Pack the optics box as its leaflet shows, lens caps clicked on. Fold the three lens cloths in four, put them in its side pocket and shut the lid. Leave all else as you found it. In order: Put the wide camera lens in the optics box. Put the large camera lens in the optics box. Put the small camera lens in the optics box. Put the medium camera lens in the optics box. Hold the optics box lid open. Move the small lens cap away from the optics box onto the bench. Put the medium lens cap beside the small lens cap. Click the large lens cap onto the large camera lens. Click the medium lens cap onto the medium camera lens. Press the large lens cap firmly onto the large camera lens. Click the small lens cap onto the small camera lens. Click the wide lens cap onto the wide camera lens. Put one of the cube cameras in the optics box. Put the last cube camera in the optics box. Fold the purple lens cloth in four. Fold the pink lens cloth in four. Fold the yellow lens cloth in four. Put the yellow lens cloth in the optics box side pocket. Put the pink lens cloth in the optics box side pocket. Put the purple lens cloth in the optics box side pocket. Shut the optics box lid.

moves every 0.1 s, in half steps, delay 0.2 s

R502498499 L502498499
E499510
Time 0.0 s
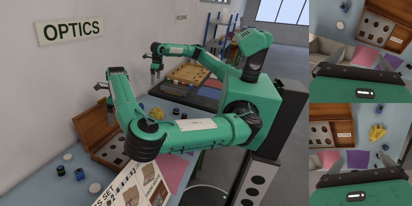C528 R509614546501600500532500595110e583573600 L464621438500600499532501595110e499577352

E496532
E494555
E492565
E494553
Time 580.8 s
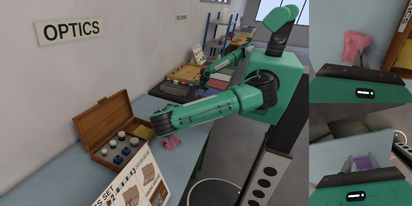C528 R607670606494599488589500454049e690569627 L534692493500600500413500548004e517602408

hold
L501498497
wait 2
L490492503
L480484509
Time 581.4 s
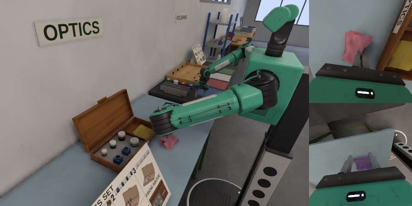C528 R607670606494599488589500454049e690569627 L531691494500600500411500546004e516601409

L474478511
L471478513
L467478515e492482515
L464480517
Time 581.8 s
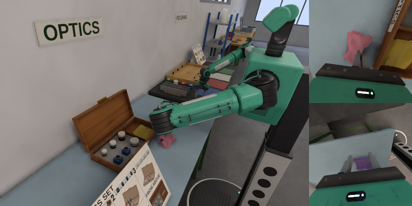C528 R607670606494599488589500454049e690569627 L527688496500600499411500546004e516600410

L461482521
L459486521
L457492521
L455496522
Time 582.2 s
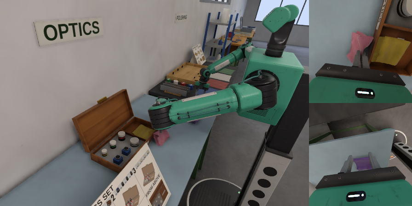C528 R607670606494599488589500454049e690569627 L519684500500600499411500546004e514596413

L457500521
L457502521
L459506521
L460510519
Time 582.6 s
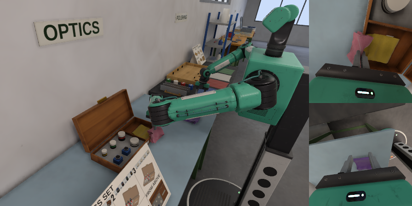C528 R607670606494599488589500454049e690569627 L509684505500600499411500546004e514596418

L465516516
L469518514503498501500
L471518513
L471518513500500500500
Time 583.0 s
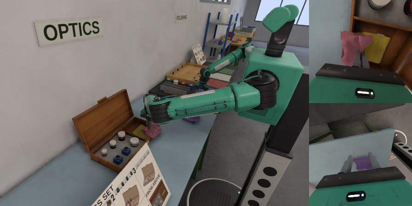C528 R607670606494599488589500454049e690569627 L500686510500600499411500546004e515598424

L473516512
L477514512
L480510509
L485506506
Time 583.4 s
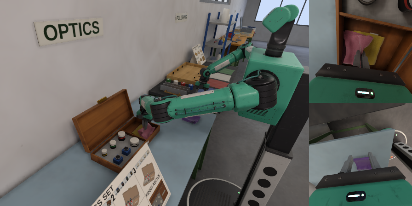C528 R607670606494599488589500454049e690569627 L494690514500600499411501546004e516600430

L492500502
hold
L501498497
hold
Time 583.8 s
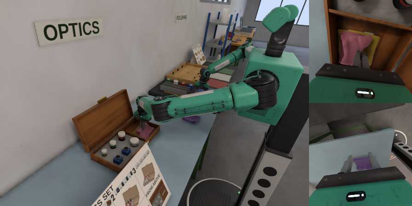C528 R607670606494599488589500454049e690569627 L490692515500600499411500546004e517601434

hold
L494504501
L488512504
L488514504
L490514503
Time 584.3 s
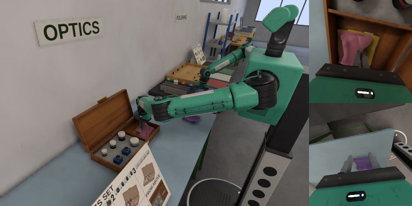C528 R607670606494599488589500454049e690569627 L489693516500600499411500546004e517602434

L490512503
L492510502501500502500
L496506500
hold
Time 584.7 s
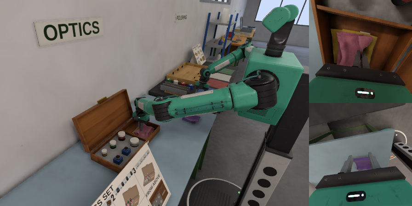C528 R607670606494599488589500454049e690569627 L487696517500600499411500546004e519604438

hold
hold
L496498500500500500518
L492496502500500500536
L489490506
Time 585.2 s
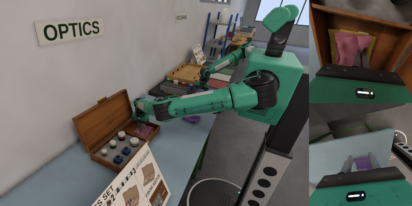C528 R607670606494599488589500454049e690569627 L486697517499600500411500546004e519604438

L489480506
L492462502
L497448499
L502434495
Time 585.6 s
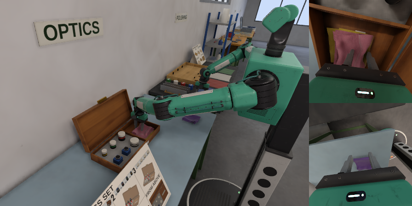C528 R607670606494599488589500454049e690569627 L484695519500600499411500546040e519603440

L504430491
L503454492
L503484496
hold
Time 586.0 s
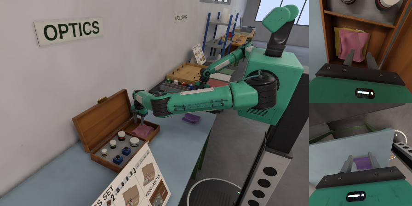C528 R607670606494599488589500454049e690569627 L483682518499600500411499546040e516596436

hold
L512520489505500504484
L521542480507500510473
L524552476507500512500
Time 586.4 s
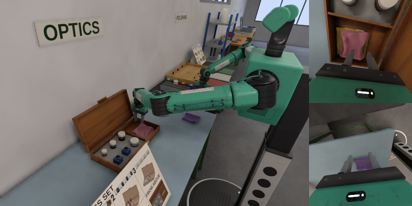C528 R607670606494599488589500454049e690569627 L484680518499600499411500546040e515595435

L520550478506500511500
L516546487504500507500
L510538493
L504528495
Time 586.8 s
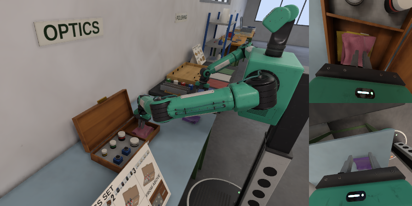C528 R607670606494599488589500454049e690569627 L488691514492600504412491546013e516600429

L503518496
L503510496
L501506497500500500509
L496502500
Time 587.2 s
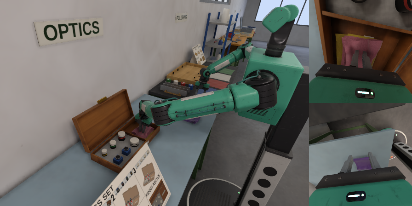C528 R607670606494599488589500454049e690569627 L489698514490599505412489546013e517603429

L494500501499500498512
L495500503500500496500
L493500504499500494510
L492500502497500495500
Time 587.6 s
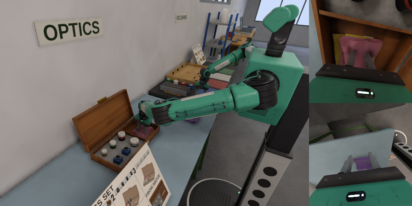C528 R607670606493599488589500454049e690569627 L489698514491599504412490546029e518604430

L492500502498500496510
L492500502499500498500
L492502502499500498509
L492502502
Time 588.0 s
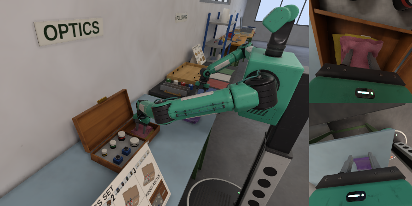C528 R607670606494599488589500454049e690569627 L487698515495600503411494546047e518604433

L490502503499500498510
L492502502
L492502502499500498510
L492502502
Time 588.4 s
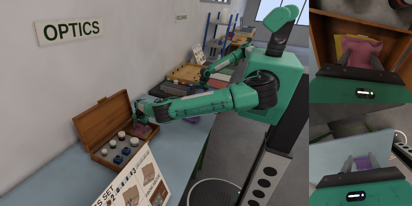C528 R607670606493599488589500454049e690569627 L485698516496600502411495546064e519605436

L492502502
hold
hold
hold
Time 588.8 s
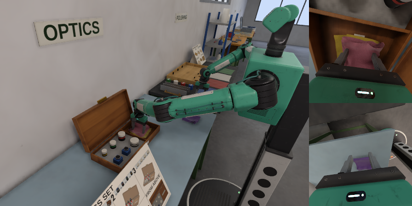C528 R607670606494599488589500454049e690569627 L483698517497600502411496546073e519605438

L501494497
L501482497
L503462496
L504440495
L508424489
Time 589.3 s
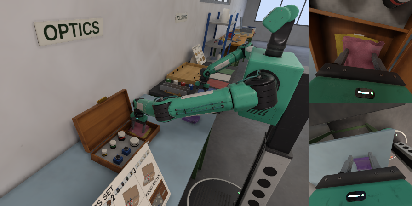C528 R607670606494599488589500454049e690569627 L483697517497600501411496546074e519604438

L509422486
L506450490
hold
hold
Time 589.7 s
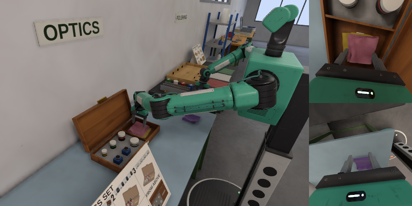C528 R607670606494599488589500454049e690569627 L484682516496600502411496546074e515596431

hold
hold
L503498496
L503492494
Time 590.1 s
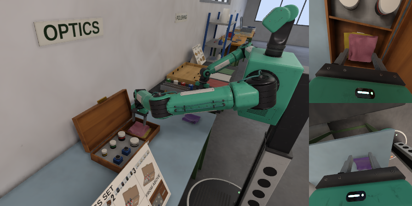C528 R607670606494599488589500454049e690569627 L484680516497600501411496546074e515595431

L508462480501506502500
L515432465502510504500e484456452
L516420453503512505500
L516422449502512504500
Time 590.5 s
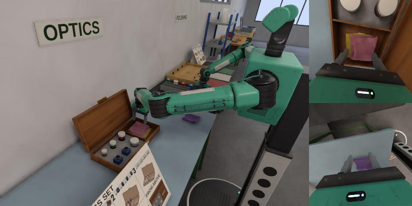C528 R607671606494599488589500454049e690569627 L485675513496600502413495548074e514593428

L514426445500516504500
L511430440500520509500
L508434435500522509500
L508436430502522508500
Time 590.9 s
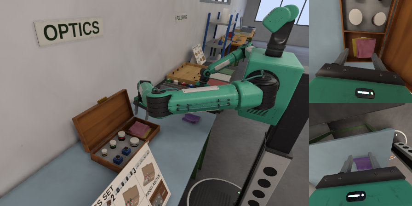C528 R607670606494599488589500454049e690569627 L488658502492600504419491558074e511583413

L507438428502522508500
L504440426500522509500
L501442425500522509500
L503446424500522509500
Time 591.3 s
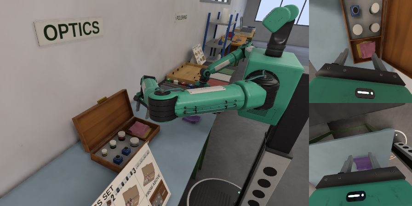C528 R607670606494599488589500454049e690569627 L490644487485599507431484570074e513575395

L502448422498524510500
L502452422498528510500
L498454420497530511500e539480420
L497458418497528511500e546482424
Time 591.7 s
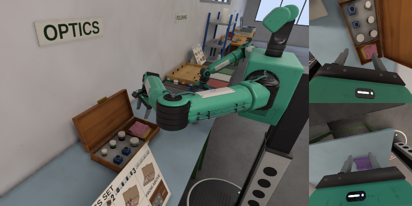C528 R607670606494599488589500454049e690569627 L490632470479597510446480582074e519569376

L496460416498528513500e552488423
L496464420497528511500e553490429
L499476451497516506500e530498462
L501492484e507502492
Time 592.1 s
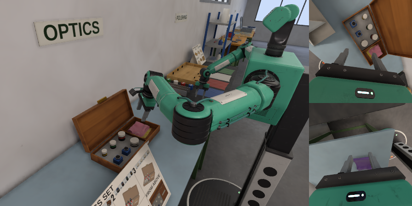C528 R607670606494599488589500454049e690569627 L489623452473595514468478592074e530566358

L500502500500500500500e497502504
Le499496503
hold
hold
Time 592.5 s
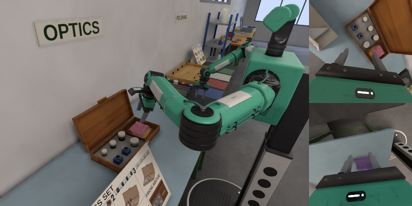C528 R607670606494599488589500454049e689569627 L489622449472595514473478594074e535565353

B501501500
B506505503
B515513508
B526522514
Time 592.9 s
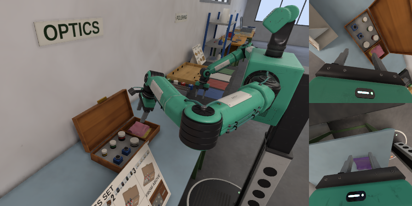C528 R607670606493599488589500454049e690569627 L489621448472595514473478594074e535565352

B535529519
B541535522
B544538524
B544539525
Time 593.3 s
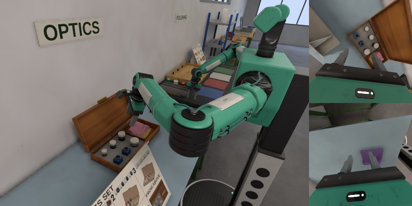C528 R584670600494599487591500458049e669569625 L474622437472595513468478592074e526565345

B542537524
B537532521
B531526517
B522518512
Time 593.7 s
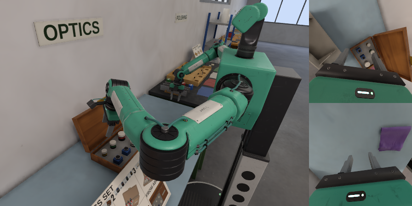C528 R549670587495599487594500465049e633569619 L452622417471595511461478590074e511565329

B511509507
hold
hold
hold
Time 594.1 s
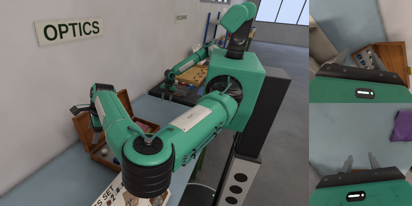C528 R535670581496599487595500468049e615569616 L443622408471595510458478588074e503565320

hold
hold
hold
hold
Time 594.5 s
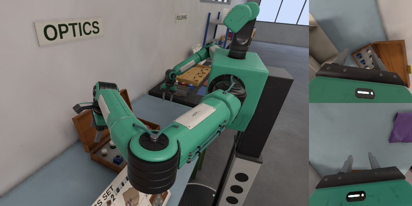C528 R536670582495599487595500468049e615569616 L444622409470595510459478588074e504565321

hold
hold
R504500499500502500500
R520504497499514498500
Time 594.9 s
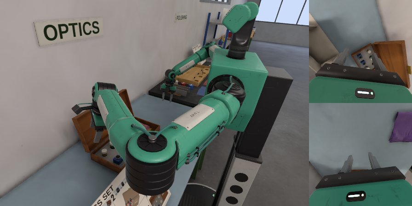C528 R536670582495599487595500468049e615569616 L444622408470595510459478588074e503565321

R541506496501528497500
R552508497501534497500
R554508496501534497500
R550508498501534496500
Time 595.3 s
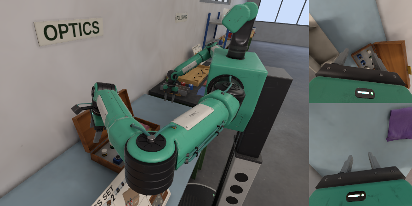C528 R541671582495599488589499455049e619570615 L444622409471595510459478588074e503565321

R546510497501534496500
R546510497501534496500
R546510497501534496503
R546510497501534497500
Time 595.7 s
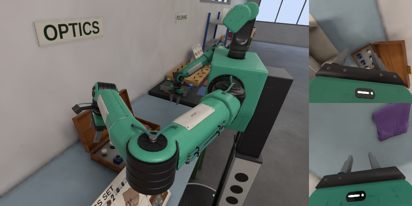C528 R552674581495599490574497433049e628571614 L444622409470595510458478588074e503565321

R544510498501534497500
R541510496499534496500
R541510496499534496500
R540510499501534497500
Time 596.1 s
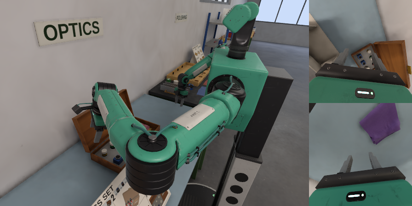C528 R562676581496600492554496416052e637571612 L444622409470595510459478588074e503565321

R540510499501534497500
R540510499501532497500
R540510499501534497500
R537510498501534497500
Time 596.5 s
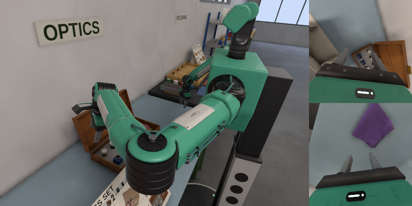C528 R570679581496600493530495405052e643570609 L444622409471595510458478588074e503565321

R535510498501534497500e512492498
R535512498501534497500e508490499
R535512497501534497503e508492497
R535512497501534497500e509494497
